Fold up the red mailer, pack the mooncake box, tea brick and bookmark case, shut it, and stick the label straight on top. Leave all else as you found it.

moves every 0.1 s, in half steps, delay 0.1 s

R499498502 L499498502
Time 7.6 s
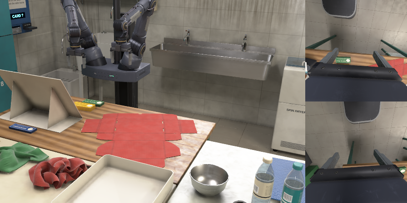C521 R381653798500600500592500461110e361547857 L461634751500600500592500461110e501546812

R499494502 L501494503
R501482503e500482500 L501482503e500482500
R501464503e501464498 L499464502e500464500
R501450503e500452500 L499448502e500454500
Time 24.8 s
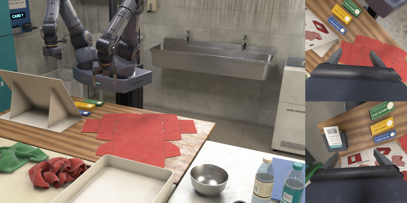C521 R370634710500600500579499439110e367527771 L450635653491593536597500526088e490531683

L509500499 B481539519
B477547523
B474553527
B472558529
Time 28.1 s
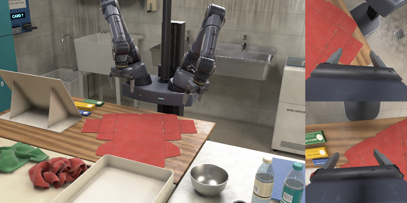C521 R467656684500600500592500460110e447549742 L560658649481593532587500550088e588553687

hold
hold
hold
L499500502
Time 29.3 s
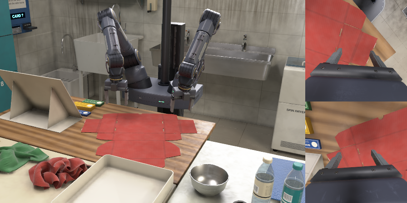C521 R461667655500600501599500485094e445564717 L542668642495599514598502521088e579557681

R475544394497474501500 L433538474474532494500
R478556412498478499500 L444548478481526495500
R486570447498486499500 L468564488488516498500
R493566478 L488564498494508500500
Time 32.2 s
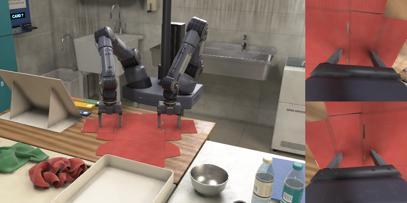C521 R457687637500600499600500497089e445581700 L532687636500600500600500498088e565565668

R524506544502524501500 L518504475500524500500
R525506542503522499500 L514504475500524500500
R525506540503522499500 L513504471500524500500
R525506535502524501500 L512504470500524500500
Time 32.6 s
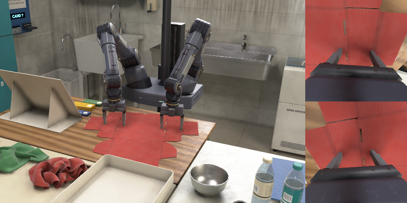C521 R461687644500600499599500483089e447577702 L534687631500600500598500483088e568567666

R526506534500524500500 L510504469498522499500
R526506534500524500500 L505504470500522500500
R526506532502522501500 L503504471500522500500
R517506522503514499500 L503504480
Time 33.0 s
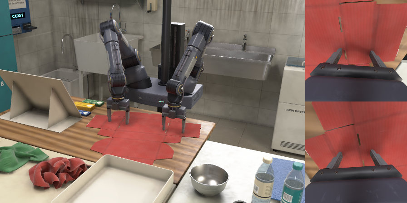C521 R466687650500600499594500466089e451573704 L536687625500600501594500466088e571569663

L500504494497504501500
hold
L500504500
R501502503 L499502497
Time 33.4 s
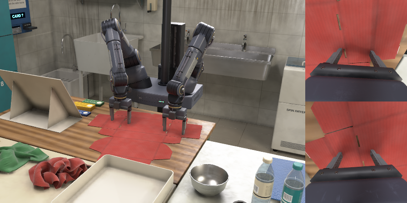C521 R468687652500600500592500460089e452572704 L537687623500600500592500461088e571570662

R493488491 L496486483
R482474476499500497500 L491472467501500503500
R467474453497500497500e470518495 L486474443502500505500
R454488435498500495500 L482488424502500505500
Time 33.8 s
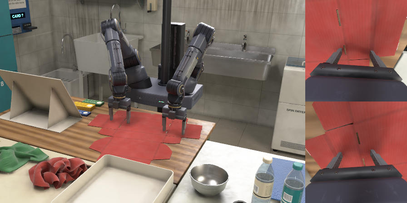C521 R465684648501600499592499460089e449573705 L536684618499600501592501461088e572572661

R448500424498500495500 L477500414502500505500
R452500430498500495500 L480500419500500504500
R470498456 L487498450
L496498481499500502500
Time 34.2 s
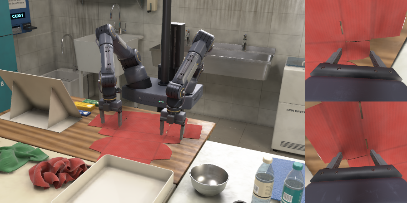C521 R455684633505600498592495460089e445582700 L531684600496600502592505461088e569581654

hold
L501498503
R499500502
hold
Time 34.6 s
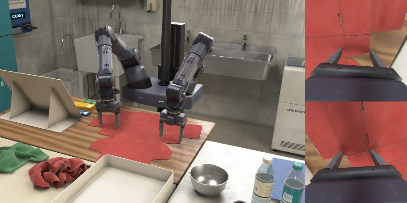C521 R455683633505600498592495460089e445582699 L531684600495600502592506461088e570581654

hold
hold
R508502484501490503500 L495504518499490497500
R516508465502480505500 L492508531498480493500
R520512459502476507500 L490510537497478492500
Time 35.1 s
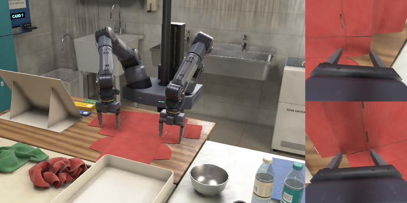C521 R456684629503600499594497467089e447585696 L531685603497600501594503467088e568580655

R516514465500478506500 L494512532496480494500
R509514482 L497514520499488497500
R502516494 L497516507501496498500
R499512508500506500500 L495510496500506500500
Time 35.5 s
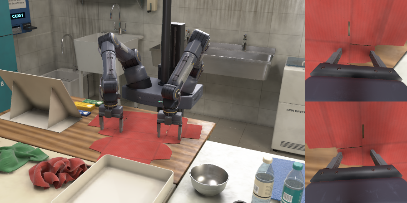C521 R459687624500600500597500476089e450590692 L530687607500600500597500476088e565578656

R501508520500512500500 L492508488500514500500
R502508529502516501500 L489508483500516500500
R505508532502518501500 L489508483500518500500
R506508530503518499500 L489508483500518500500
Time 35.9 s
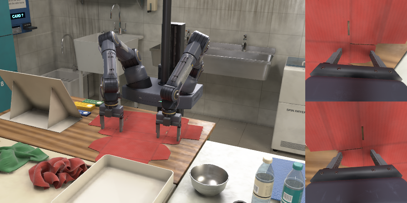C521 R459687628500600499594500466089e450587694 L528687604500600500594500467088e564580654

R507508533503518499500 L489508483500518500500
R507508533500518500500 L489508485500518500500
R507506531500516500500 L488504487500516500500e502520488
R506494524 L490492492499510502500
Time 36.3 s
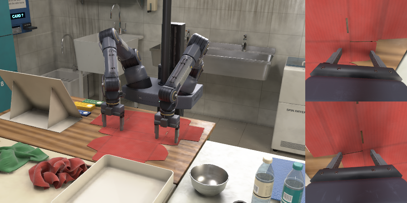C521 R460687633500600499590500456089e451583696 L526687601500600501590500456088e564584652

R503480514503504499500 L496480499
R500478504 L499476502498502499500
R501486503
hold
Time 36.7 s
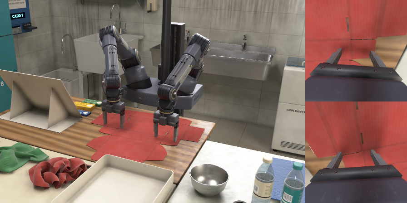C521 R460684634500600500589500454089e451581698 L525684600500600500589500454088e564582653

hold
hold
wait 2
R477502487498490495500 L522500504502488505500
R460504476497478492500 L541504505503478508500
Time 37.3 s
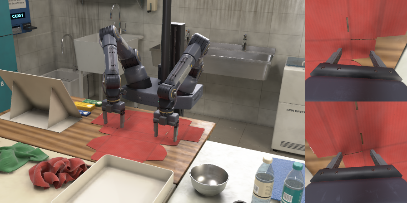C521 R459684633501600500590499456089e449581698 L527684600499600500590501456088e566582653

R461516479497480492500 L539514504503480508500
R481522488497488497500 L519522505502488505500
R493518497 L507518503
hold
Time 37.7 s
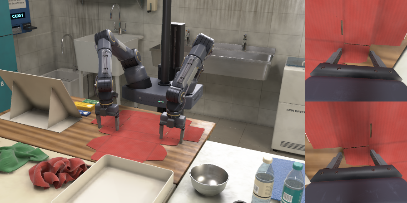C521 R454687630504600499594496466088e445586697 L532687601495600502594505466088e570582653

hold
R501502498 L499502504
R505500498 L494500504
R510500495 L489500506500500500500
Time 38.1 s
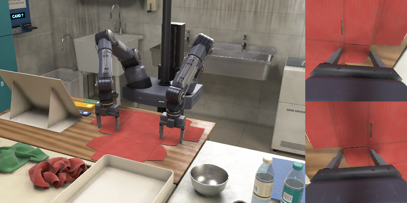C521 R454687630504600499594496465089e445586696 L532687601496600502594504466088e569582653

R515498495 L484498509
R514488497500500500500 L486488508498500499500
R509476499501500503500 L491476507499500497500
R513466499500500504500 L486464508499500497500
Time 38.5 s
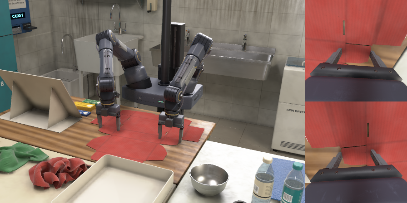C521 R455685629502600500594498465090e447585696 L531686601498600501594502466089e568581654

R516462498 L484462509499502497500
R519464496500500500500 L482464508499502497500
R517468496499498497500 L484468507501500503500
R499488502494498487500 L500488500505500515500
